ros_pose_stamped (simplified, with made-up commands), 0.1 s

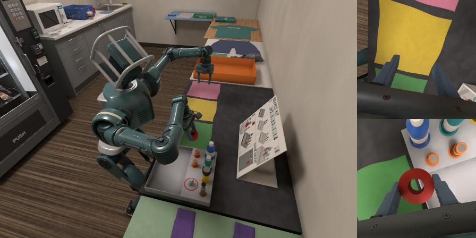R 387 -35 144, 33 -3 -94, -13 -99 -1, 56. L 378 421 209, 0 -1 -100, 100 1 0, 60. Base. Camera 505 -765 863, -20 74 -64, 97 24 -2
right_pose: {position: {x: 0.3868, y: -0.0351, z: 0.1435}, orientation: {x: 0.984, y: -0.066, z: 0.168, w: 0.004}}
right_gripper: {position: 0.0557}
left_pose: {position: {x: 0.3777, y: 0.4206, z: 0.2092}, orientation: {x: 0.703, y: 0.711, z: -0.005, w: 0.002}}
left_gripper: {position: 0.0601}
base: {forward: 0.0000, left: 0.0000, turn_left: 0.000}

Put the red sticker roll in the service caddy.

right_pose: {position: {x: 0.3835, y: -0.0645, z: 0.1445}, orientation: {x: 0.984, y: -0.066, z: 0.168, w: 0.005}}
right_gripper: {position: 0.0520}
left_pose: {position: {x: 0.3775, y: 0.4207, z: 0.2091}, orientation: {x: 0.703, y: 0.711, z: -0.005, w: 0.002}}
